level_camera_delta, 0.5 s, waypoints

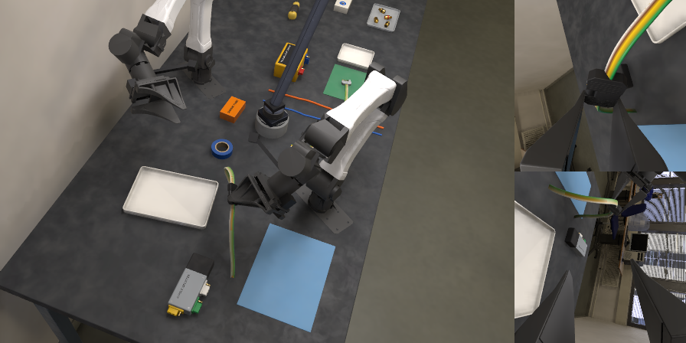R -117 848 847, 48 29 -83, 28 -95 -17, 62. L 31 885 623, -71 63 -32, 55 78 30, 31. Camera 1861, 7 78 62, 100 -9 0

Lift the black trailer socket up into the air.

R533486454496490463501 L448475542497516535495
